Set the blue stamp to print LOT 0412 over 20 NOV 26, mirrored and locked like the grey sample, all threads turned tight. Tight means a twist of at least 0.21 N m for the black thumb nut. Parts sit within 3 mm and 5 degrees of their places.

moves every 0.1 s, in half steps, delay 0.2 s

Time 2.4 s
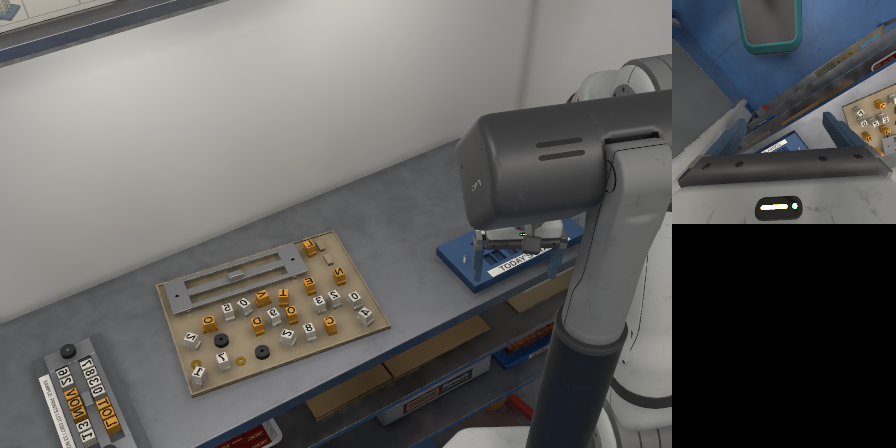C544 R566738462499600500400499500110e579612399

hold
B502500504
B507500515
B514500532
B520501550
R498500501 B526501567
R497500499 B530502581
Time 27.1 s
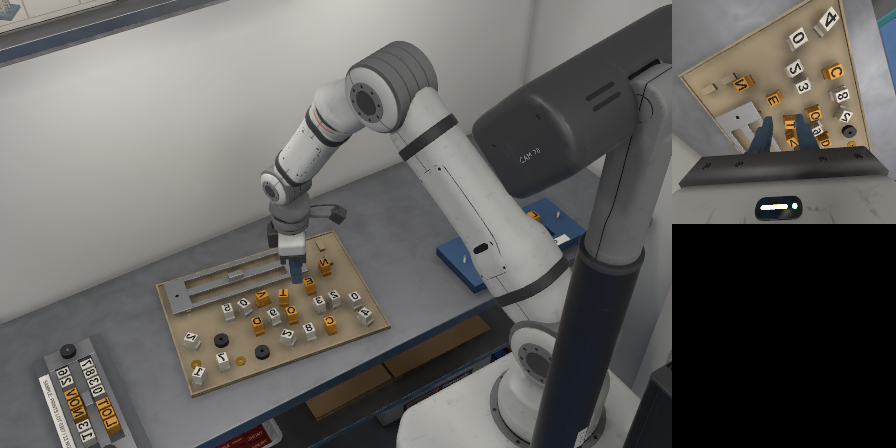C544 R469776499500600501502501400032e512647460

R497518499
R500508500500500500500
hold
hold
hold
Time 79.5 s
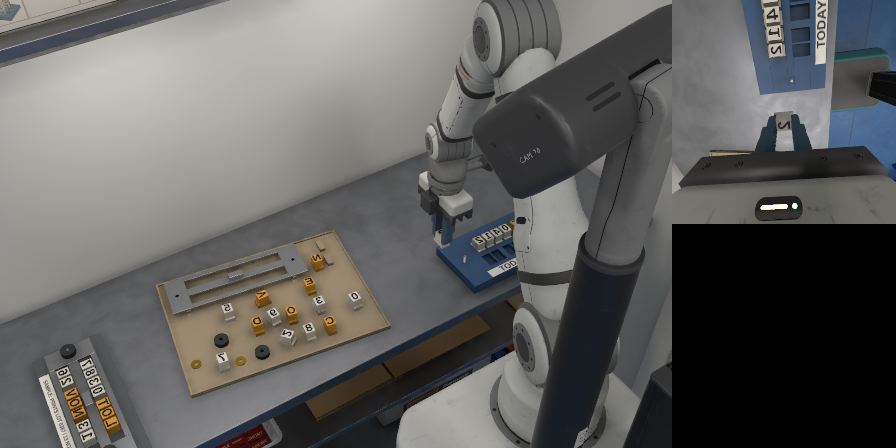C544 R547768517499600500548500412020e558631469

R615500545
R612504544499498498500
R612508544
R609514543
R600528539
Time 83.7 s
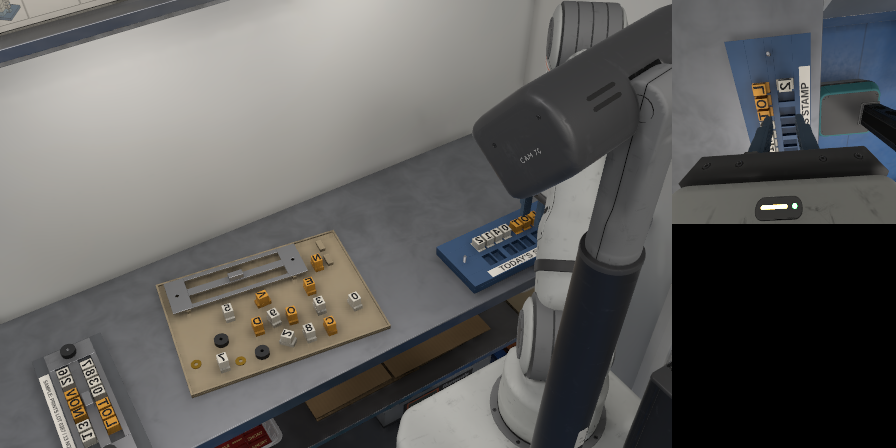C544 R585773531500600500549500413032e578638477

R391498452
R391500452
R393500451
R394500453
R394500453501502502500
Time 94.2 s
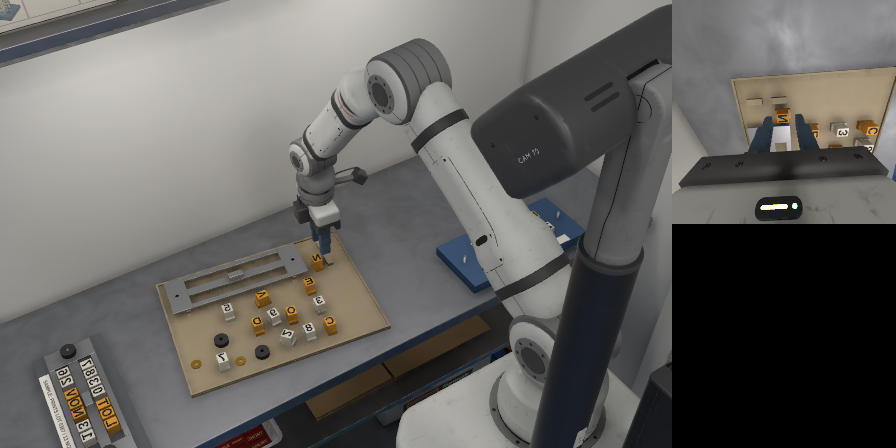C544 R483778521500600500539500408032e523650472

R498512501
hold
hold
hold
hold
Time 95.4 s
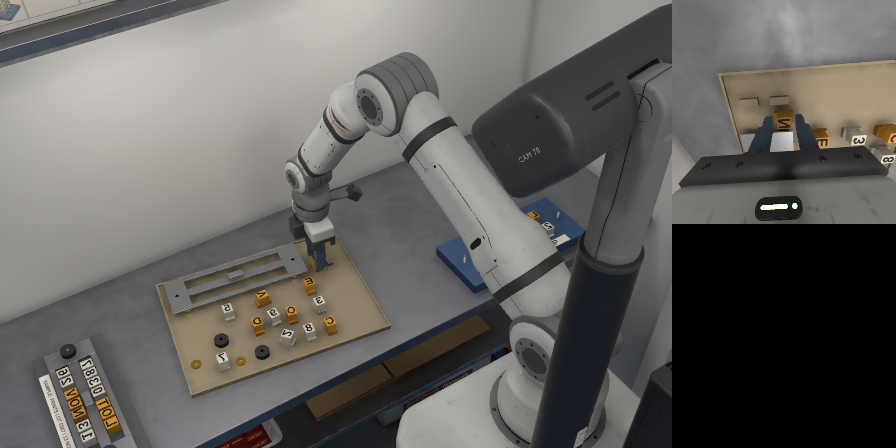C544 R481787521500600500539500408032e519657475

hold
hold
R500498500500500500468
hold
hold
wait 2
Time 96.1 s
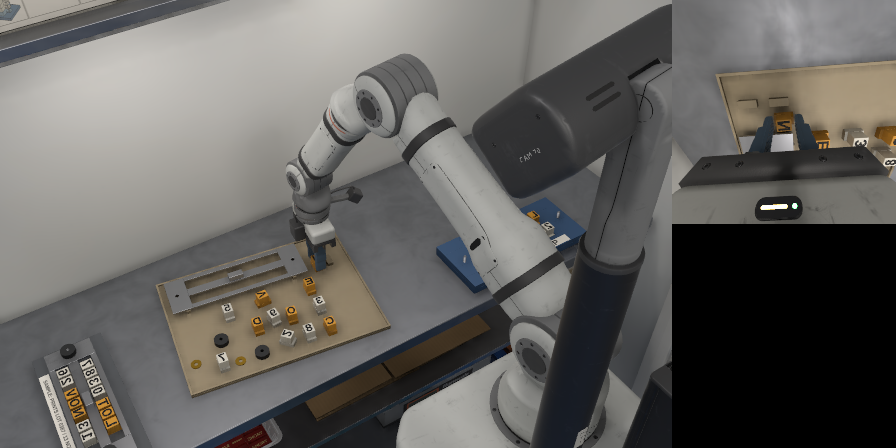C544 R482788521500600500539500408022e518658475

hold
R500490500
R500472500
R509448500
R525426501
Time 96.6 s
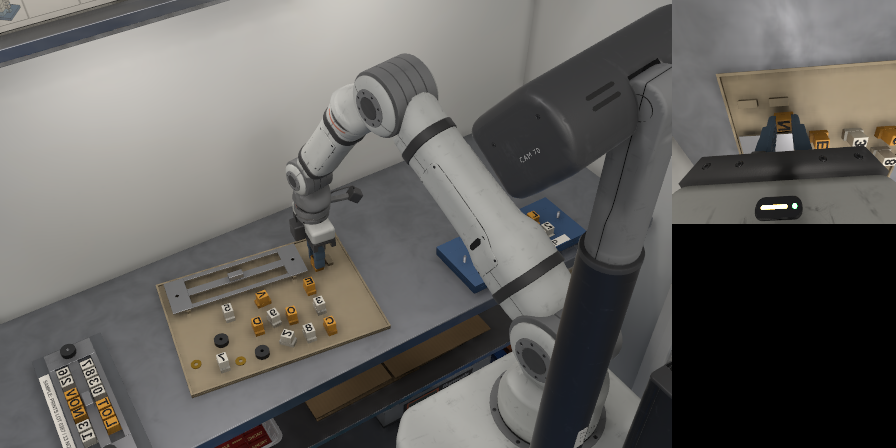C544 R482786521500600500539500408020e519656474

R555424505500498500500
R590442508
R612466513500498500500
R620480514499496498500
R622490510499496498500
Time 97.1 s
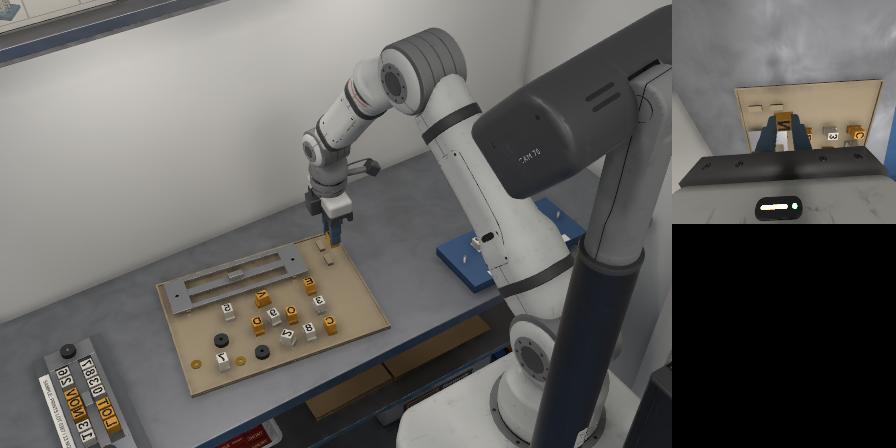C544 R496770522499600501540501408020e533642471

R623496512500496500500
R623500512500496500500
R623500512499496498500
R623500512499496498500
R621498513501494497500
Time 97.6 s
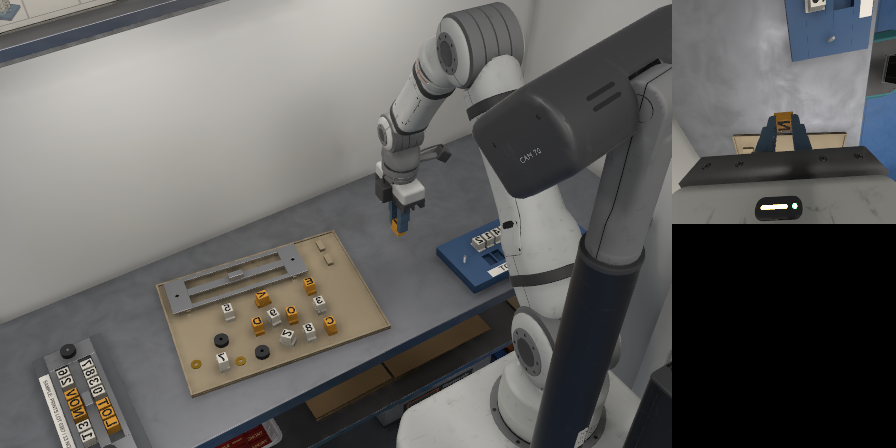C544 R530768526499600500544501410020e551636473

R621498513
R622502510500496500500
R623506512500496500500
R623510512499496498500
R616520511
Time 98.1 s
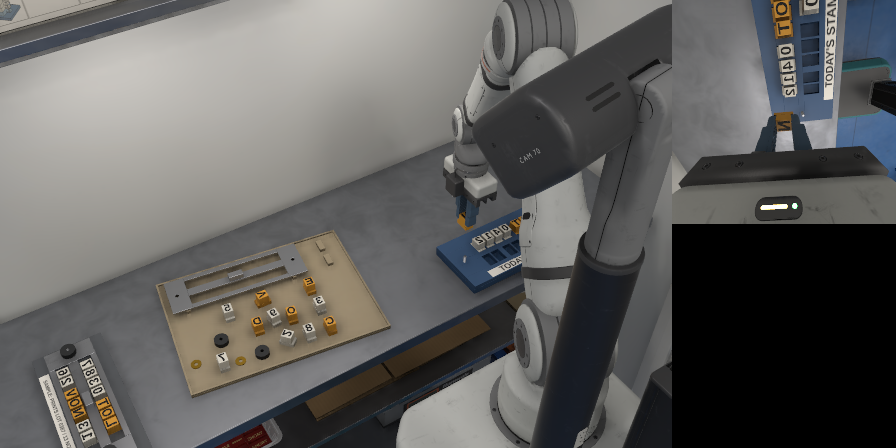C544 R563768529499600500548501412020e569635475

R604534510500498500500
R575546509502498499500
R535550503
R507542501
R500528500
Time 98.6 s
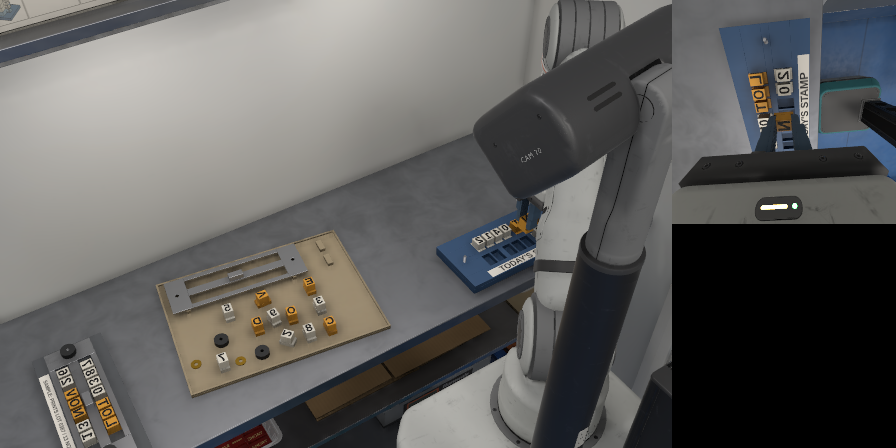C544 R590777532499600500550501413020e583642481

R500514500
hold
hold
hold
hold
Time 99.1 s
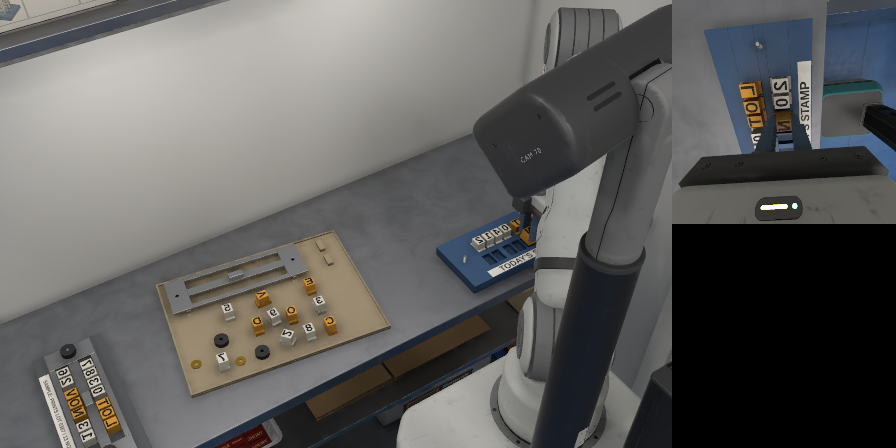C544 R590782532500600501550501413020e583645483

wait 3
R500502500
R500504500
R500508500
R500512500
R500514500
R500516500
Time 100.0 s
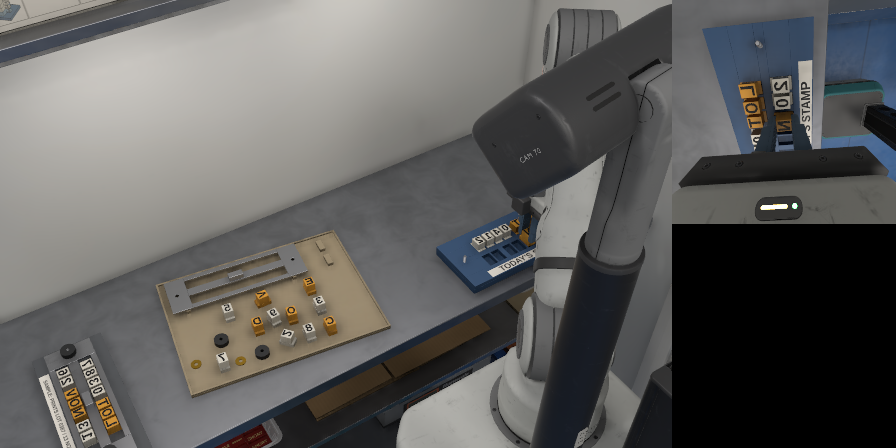C544 R590784532500600501550501413020e583646484

hold
hold
R500502500498498501512
hold
R500502500500500500500
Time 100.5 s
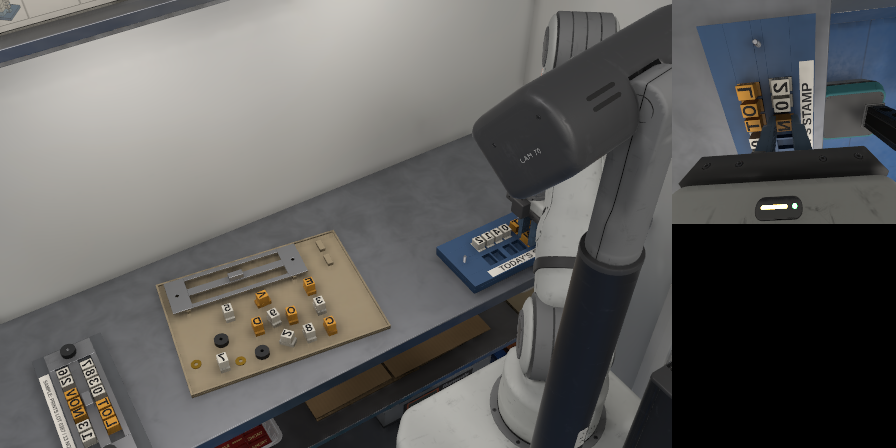C544 R590786532500600500550500413020e583647485

hold
hold
hold
hold
hold
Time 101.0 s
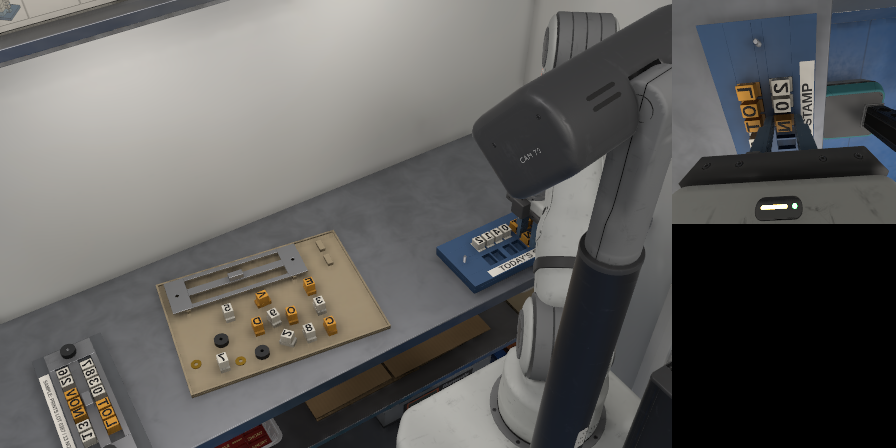C544 R590786532500600500550500413032e583647485

R500496500
R500482500
R496464497
R472448489500502500500
R443442478
R414456468500504500500
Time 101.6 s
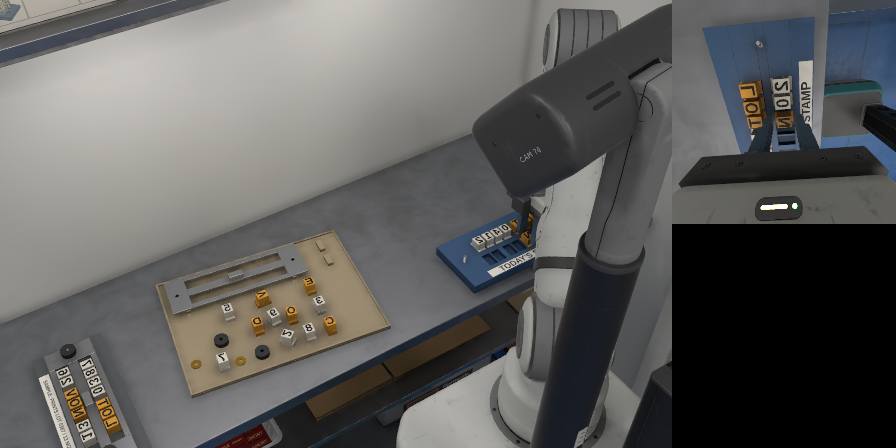C544 R589781531500600500550500413032e581642481

R397474460500504500500
R389486458500504500500
R386492457500506500500
R386498457500506500500
R386500457498506501500
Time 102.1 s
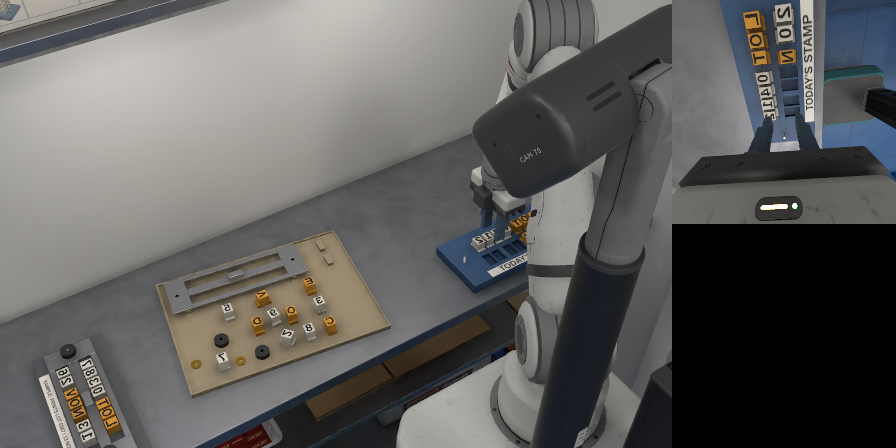C544 R563772522500600501547500411032e565634473

R386500457499506503500
R386500457499506503500
R386500457501506502500
R385500457500506500500
R385500457500506500500
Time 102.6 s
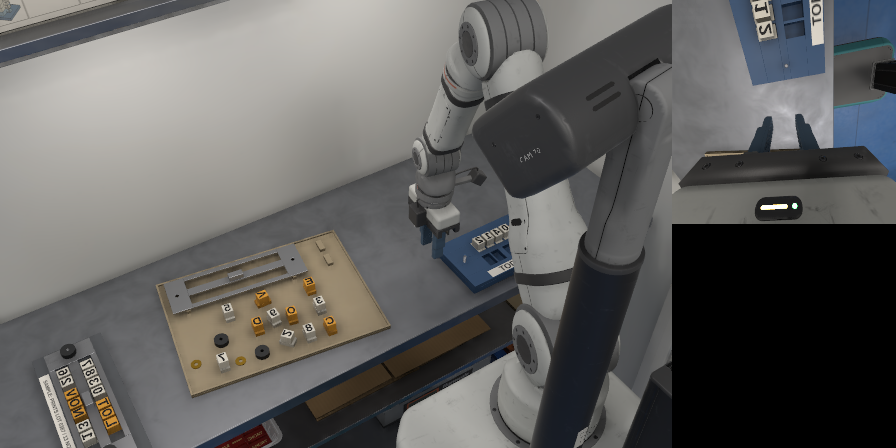C544 R532772510500600500541500409032e547632467

R385500457499506503500
R386502457499506503500
R387502458501506502500
R386504457500506500500
R387508458498506501500
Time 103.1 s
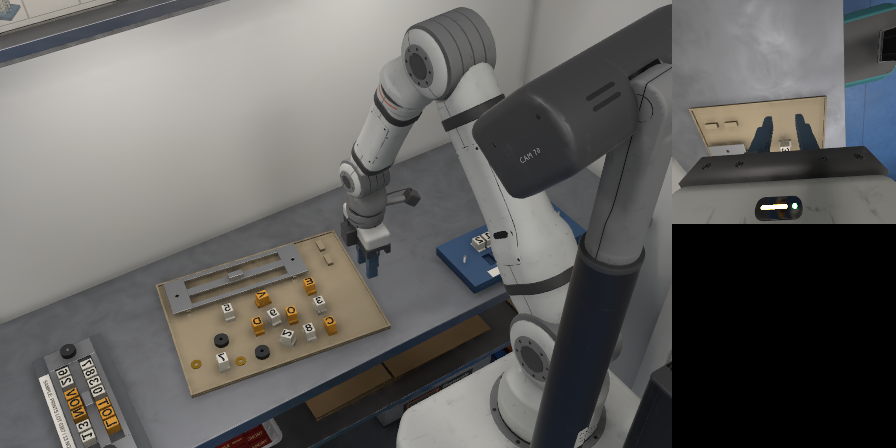C544 R501772498500600500536500407032e529634459

R394518459499504503500
R406528465501504502500
R435534475
R465538488
R488530497
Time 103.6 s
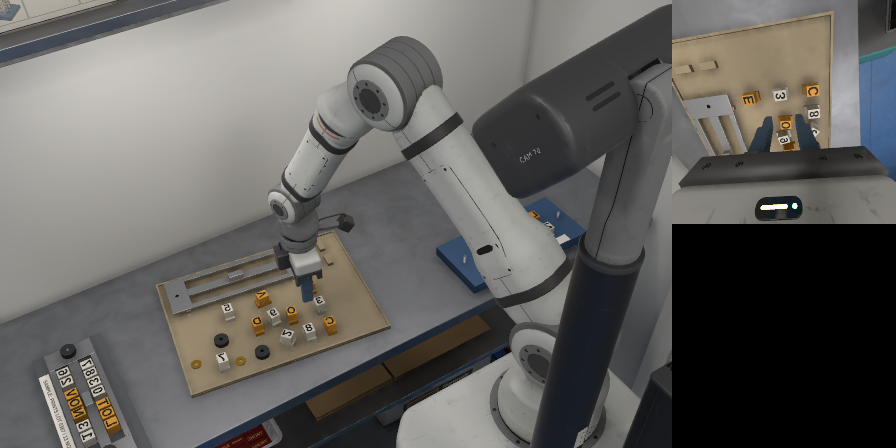C544 R473777487500600501531501405032e513643454

R497518499
R500506500
hold
hold
hold
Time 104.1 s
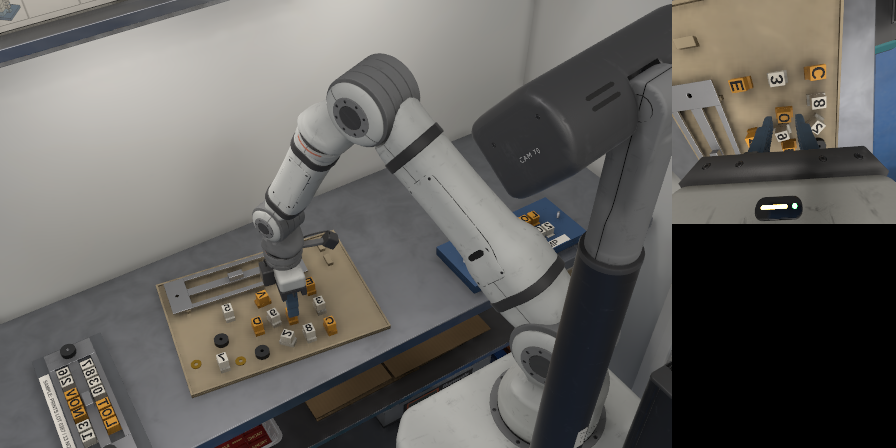C544 R470782486500600501531501405032e510646456

hold
R500514500
R502526499
R502526499
R500518500
R499510498
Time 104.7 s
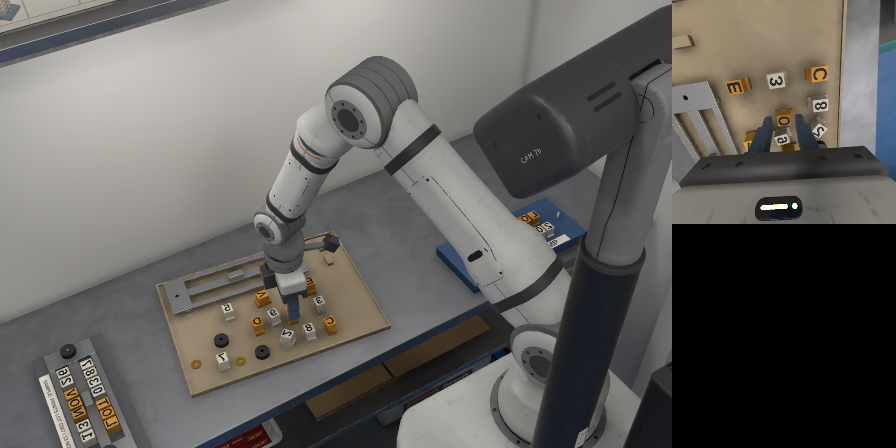C544 R471786486500600500531500405032e509648457

hold
R500500500
hold
R500500500498500501468
hold
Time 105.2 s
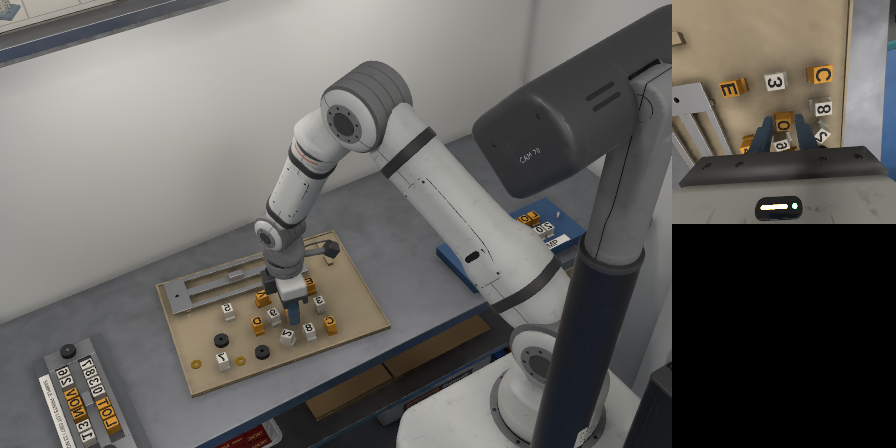C544 R471788486500600501531501405032e508650457

hold
hold
hold
hold
R502496499
